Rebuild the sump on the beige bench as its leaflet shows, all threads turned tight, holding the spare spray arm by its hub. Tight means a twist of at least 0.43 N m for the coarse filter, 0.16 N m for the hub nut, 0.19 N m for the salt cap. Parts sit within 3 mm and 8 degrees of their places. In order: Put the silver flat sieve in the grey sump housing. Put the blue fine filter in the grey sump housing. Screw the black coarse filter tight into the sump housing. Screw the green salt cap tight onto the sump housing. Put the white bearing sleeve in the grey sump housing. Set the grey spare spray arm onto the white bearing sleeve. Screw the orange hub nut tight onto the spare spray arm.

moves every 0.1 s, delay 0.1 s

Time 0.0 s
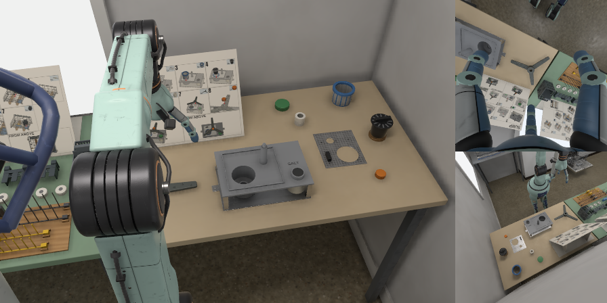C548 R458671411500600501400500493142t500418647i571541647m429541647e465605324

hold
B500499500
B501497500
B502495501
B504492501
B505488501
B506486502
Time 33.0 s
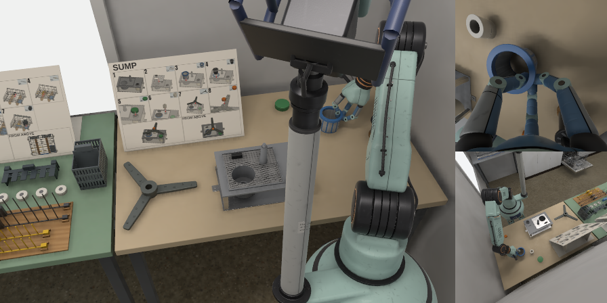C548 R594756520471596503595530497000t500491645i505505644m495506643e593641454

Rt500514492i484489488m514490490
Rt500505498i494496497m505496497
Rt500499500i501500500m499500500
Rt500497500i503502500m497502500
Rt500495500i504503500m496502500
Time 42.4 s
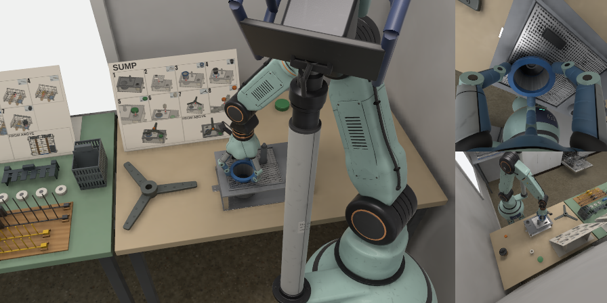C548 R506746451500600500598500520076t500455646i540523646m460523646e551617418

R500503500t500499500i501500500m499501500
R500501500t500497500i503501500m497502500
Rt500495500i504502500m496502500
Rt500490500i506504500m494503500
Rt500489500i507504500
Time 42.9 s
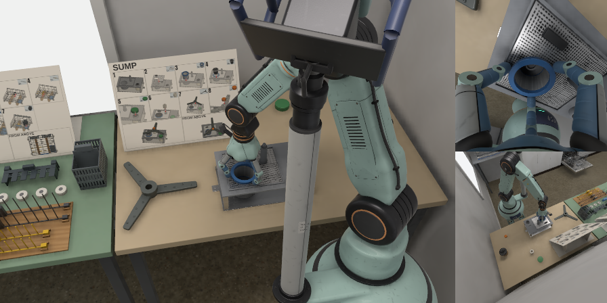C548 R506747451500600500598500520082t500454646i543525646m456526647e551618418

Rt500488500i507504500m498501500
Rt500487500
Rt500486500
R498499500t500485501m498500500
R498498500t500497501i498499500m502498500
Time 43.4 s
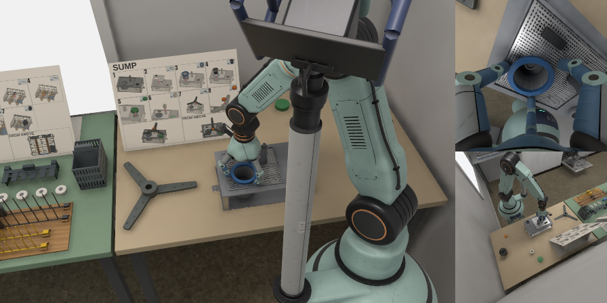C548 R507747451500600500598500520090t500452646i550529646m454527647e551618418

R497494500t500509501i489494500m510494500
R497489500t500510500
R501479500500497500500t500511500i489494500m510494500
R505467502500494500500t500512500i490494500m511494500
R512457506500491500500t500512500i490494500m511494500
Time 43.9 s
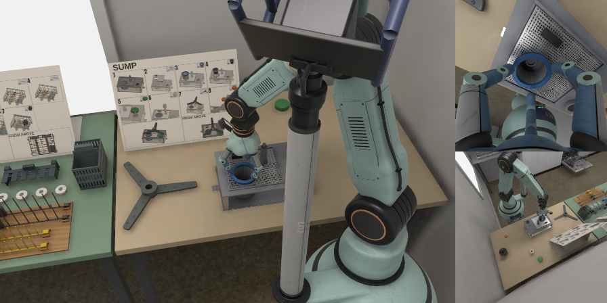C548 R507737451500600500597500524064t500463647i537522646m466520647e556614414

R520450511500488500500t500512500i490494500m511494500
R530453516499485500500t500506500i490494500m510494500
R541460521499483500500t500506500i490494500m505497500
R549470526500481500500i492495500m505497500
R553478529500480499500t500507498i495497498m507496497
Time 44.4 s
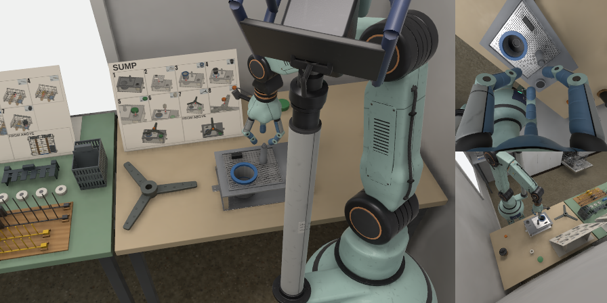C548 R526714461499600500586501551035t500476647i523513646m478513647e573608402

R555486530500479499500t500501500i498499500m502499500
R557493530500477499500i499499500
R559498530501476499500
R557502530501477499500
R558507531501477499500
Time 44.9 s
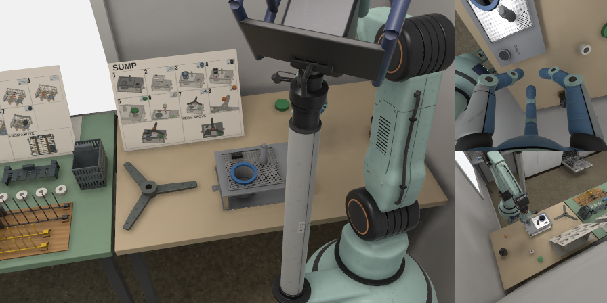C548 R557710476499600500557501582031t500477647i521512646m480511647e576607402

R557510531500477499500
R558513530500477499500
R556515529501478499500
R556517529501479499500
R556520529501480499500
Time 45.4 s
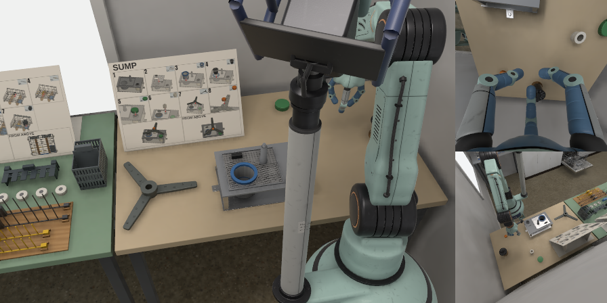C548 R588717492499600499518501598031t500477647i521511646m480512647e580612417

R555523529501481499500
R554525528501483499500
R552528527501485499500
R548530525501487499500
R538530520501492499500
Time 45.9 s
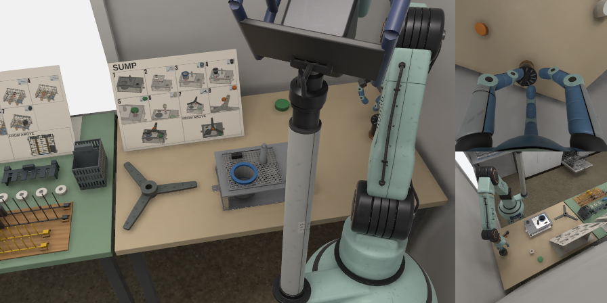C548 R616730506499600499487500599031t500477647i521511646m480512647e592624436

R528529514501496499500
R516523508
R506516503
R502509500
R501504500500500499500
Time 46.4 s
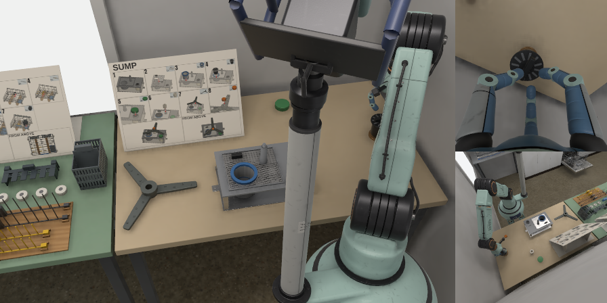C548 R625740510499600500484500599031t500477647i521511646m480512647e597630444

hold
hold
hold
R500504498
R501508497
R501512498
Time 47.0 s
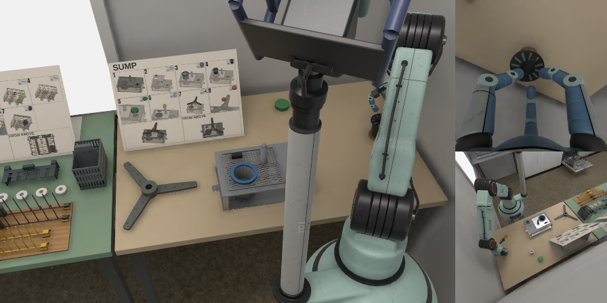C548 R625742510500600500484500599031t500477647i521511646m480512647e597631444

R501514499t500505500i496498501m504497500
R500511500
R500506500t500505500i496498500m505497500
Rt500505500i495497500m505498500
Rt500505500i495497500m505498500
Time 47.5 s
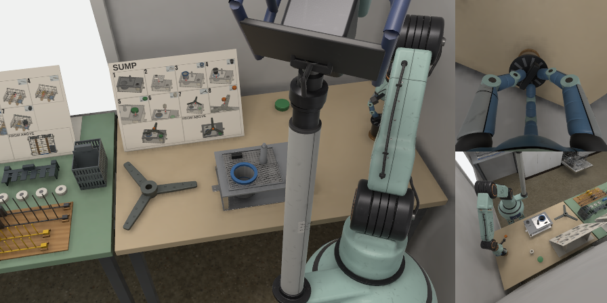C548 R625747510500600500484500599022t500482647i517510647m484509647e598633446

Rt500501500i495497500m505497500
Ri494497499m500499499
R500501500t500508496i491495495m508494495
Rt500521489i479487485m521487485
Rt500531481i470481474m532481473
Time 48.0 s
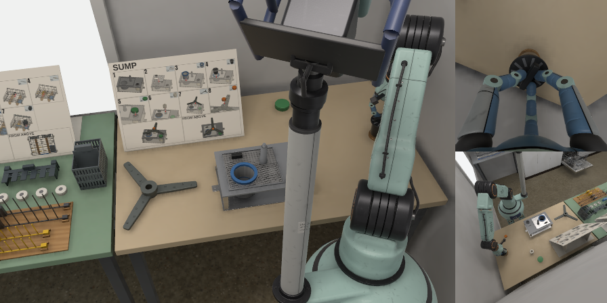C548 R625747510500600500484500599013t500483647i510508646m489507646e598633446

Rt500533478i472479473m530480472
Ri475480476m525480476
Ri476479476m524479476
R500499500t500530479
R500494500i476478476m523478476
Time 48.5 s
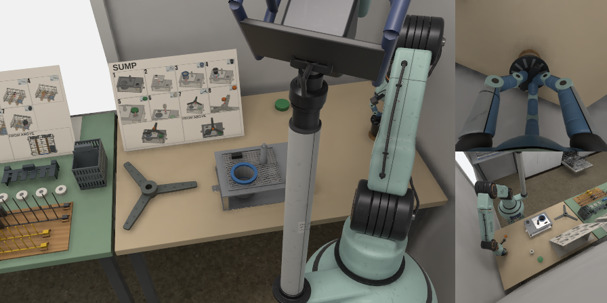C548 R625747510500600500484500599006t500486646i506507644m495507643e598633446

R500489500
R497481498500498500500
R492474496500496500500t500531479i477477477m523477477
R482470491500493500500
R472468486500490500500
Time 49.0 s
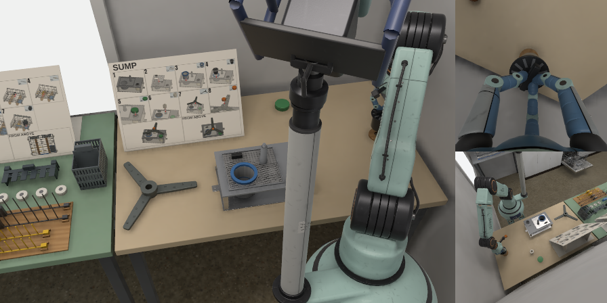C548 R621736507500600500478500597006t500485646i506507644m495507643e594627440

R462466482500487500500i478477477m522477477
R457466478500484501500
R453467476499481501500
R452470476499480500500t500531478i479477478m521477478
R451472475499478500500
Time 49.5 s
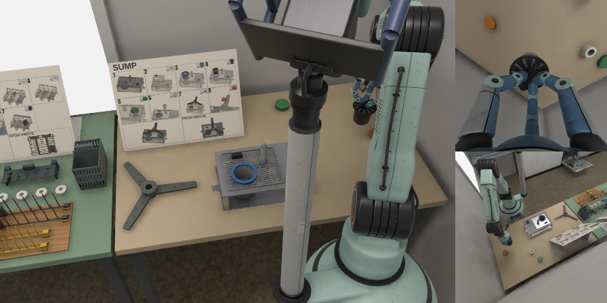C548 R597718496501600500448500586006t500485646i506507644m495507643e582614421

R450473474500477501500t500532478i480476478m520476478
R450476474499476501500
R448477474499475501500
R447479474499475501500i481476479m519476479
R447480474499475501500
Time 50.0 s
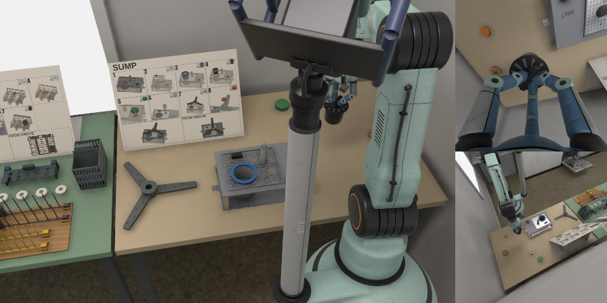C548 R569705482501600501416500554006t500485646i506507644m495507643e577608403

R446482473499474501500
R446485473499475501500t500532477i482476480m518476480
R446489473499476501500
R444492472499476501500
R443496472500477501500t500533477i483475481m517475481
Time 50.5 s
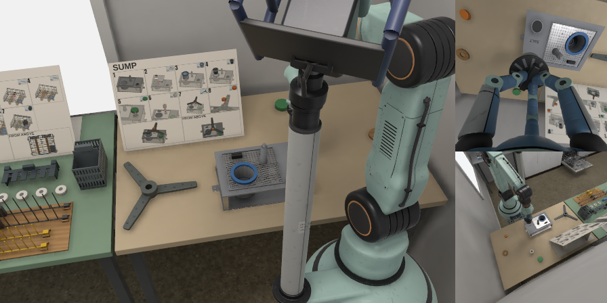C548 R539697467501600500400501510006t500485646i506506644m495506643e578606395

R444502472499479501500
R447511473499481501500
R448521474499482501500t500533476i484475481m515475481
R456533478499484501500
R468541484499488501500
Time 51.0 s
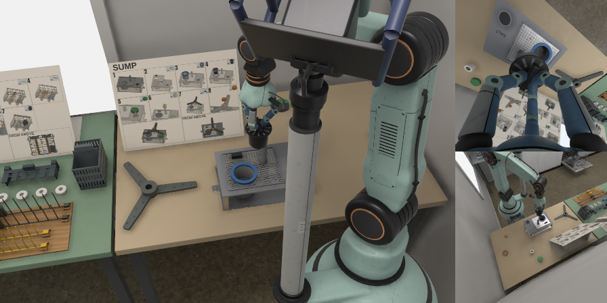C548 R511706453501600500403501475005t500485646i506506644m495506644e571608402

R480541490500492501500i485475482m514475482
R490535496
R496526498500499501500
R499516499i486474482m513475482
R500508500
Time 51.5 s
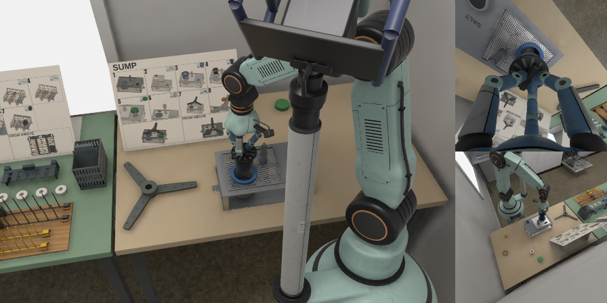C548 R505722450501600500406501467005t500484646i506506644m495506644e562611408

R500505500
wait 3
Rt500534475i487475483m513475483
hold
hold
R500502501
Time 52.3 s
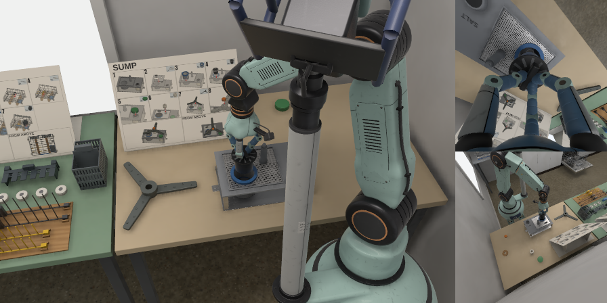C548 R505724450500600500406500467005t500484646i506506644m495506644e562611408

R499504501
R499507500
R500511500
R500516500
R501519500
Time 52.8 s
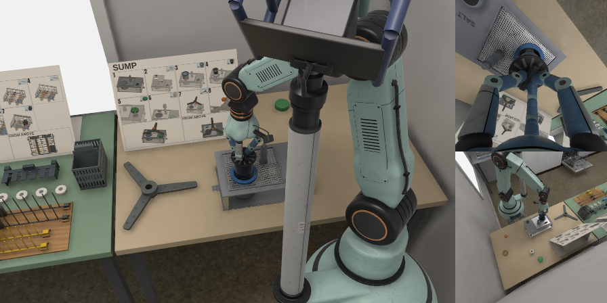C548 R505728451500600500406500467005t500484646i506506644m495506644e559612410

R500520500
R500519500
R500516500t500535474m512475483
R501513500
R500508500
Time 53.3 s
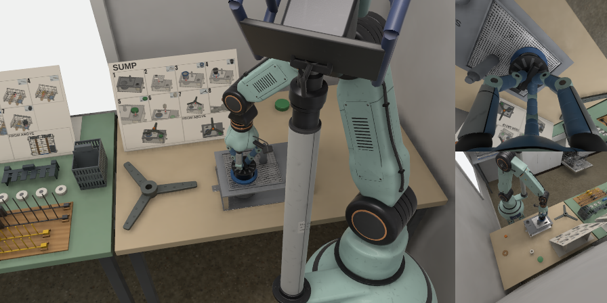C548 R505738451500600500406500467005t500484646i506506644m495506644e555615414

R500504499
R500502499
hold
hold
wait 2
R499502500
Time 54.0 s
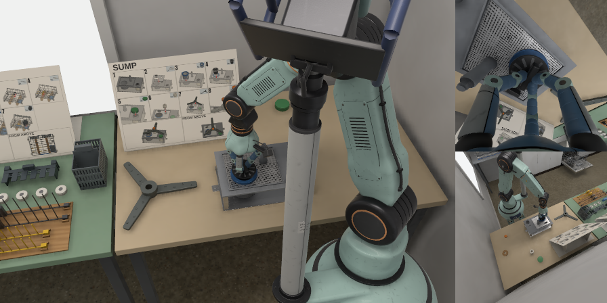C548 R505740451500600500406500467005t500484646i506506644m495506644e554615415

R499504500
R500505501
R500506500
R500505500
R500503500
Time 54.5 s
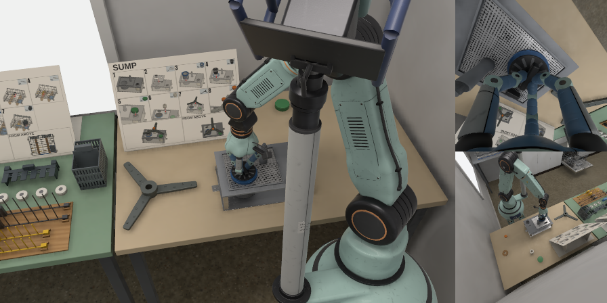C548 R505742451500600500406500467006t500484646i506506644m495506644e552616416

Rt500536473i487475484m512475484
R500502500
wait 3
R500502500500511500500
R500502501500523500500
R500502501500535500500
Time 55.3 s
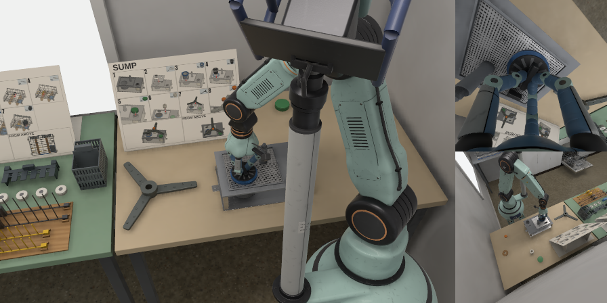C548 R505742451500600500401500483006t500484646i507505644m495506644e553616416

R500502501500545500500
R500502501500547500500
R500502501500543499500
R500502500499530500500
R500502500500518500500t500529481i488483488m511482489
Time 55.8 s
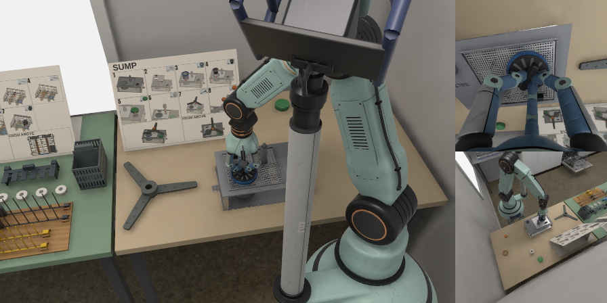C548 R505743452500600500416500554006t500484646i506505644m495506644e552617417

R500501499500510500500t500511495i496494497m504494497
Rt500499500i501500500m499500500
Rt500497500i503501500m497501500
Rt500495500i505502500m496502500
R499500499t500488500i515507501m484507501
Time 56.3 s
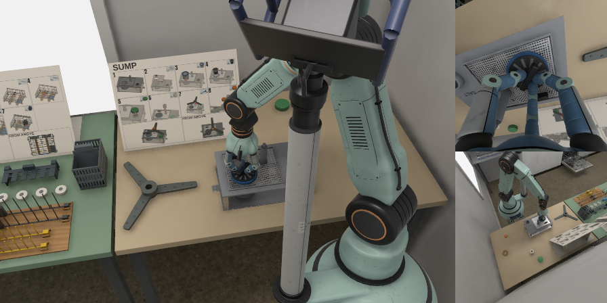C548 R505743452500600500421500561012t500481646i509507644m493508644e552617417

R499500499t500488500i518508502m481507502
R498499498500499500500t500494500i512505502m484506502
R497499497t500501500i505502501m494502501
R496499496500499500500t500503500
R497499496
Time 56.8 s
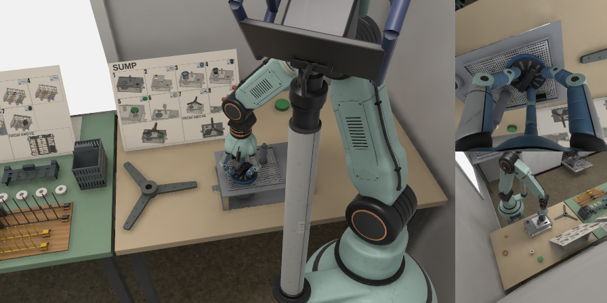C548 R504743450500600500420500560039t500473647i524514646m476514646e552616416

R498499497500499500500
R498500498
hold
Rm500500501
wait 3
R500500502500510500500
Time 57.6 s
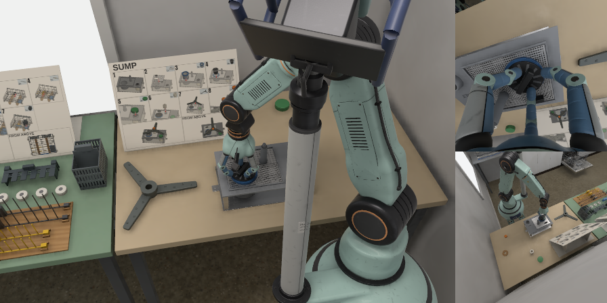C548 R503742449500600500420500560039t500473647i523514646m476514647e552616416

R500499503500521500500
R500500504500530500500
R500500505500537500500
R500500505500540500500
R500500504500540499500m500499500
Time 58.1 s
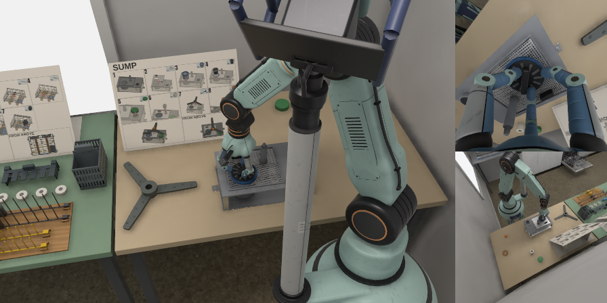C548 R503742451500600500460500592039t500473647i523514646m477515647e551617417

R501501504500540499500
R501501504500539500500
R501500503501534500500
R500501503501529500500
R499501502500522500500t500505498m494494500
